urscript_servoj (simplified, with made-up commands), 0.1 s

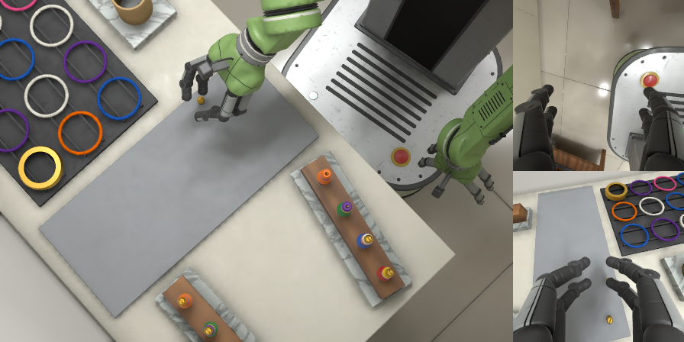R joints -15 -48 44 125 124 106 -93, 402 -212 872, 59 -24 -77, -38 -93 -1, 22, tips 18 -19 147, 18 19 147, -18 19 147, -18 -19 146. L joints -8 -26 6 58 150 49 -81, 139 239 393, -2 20 -98, 0 -98 -20, 126, tips 18 74 147, 18 -74 147, -18 -74 147, -18 74 147. Torso joints 636. Base. Camera 589 38 2146, -11 -9 -99, -59 81 0
right: servoj([-0.2547, -0.8316, 0.7598, 2.1880, 2.1652, 1.8575, -1.6187])
right: rq_move(211)
right: set_thumb([0.018, -0.019, 0.147])
right: set_index([0.018, 0.019, 0.147])
right: set_middle([-0.018, 0.019, 0.147])
right: set_ring([-0.018, -0.019, 0.146])
left: servoj([-0.1470, -0.4558, 0.1102, 1.0159, 2.6156, 0.8633, -1.4186])
left: rq_move(0)
left: set_thumb([0.018, 0.074, 0.147])
left: set_index([0.018, -0.074, 0.147])
left: set_middle([-0.018, -0.074, 0.147])
left: set_ring([-0.018, 0.074, 0.147])
set_torso([0.636])
set_base([0.000, 0.000, 0.0000])

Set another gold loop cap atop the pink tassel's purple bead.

right: servoj([-0.1344, -0.8379, 0.6812, 2.2046, 2.2961, 1.7161, -1.6371])
right: set_thumb([0.018, -0.018, 0.147])
right: set_middle([-0.018, 0.020, 0.147])
right: set_ring([-0.018, -0.020, 0.147])
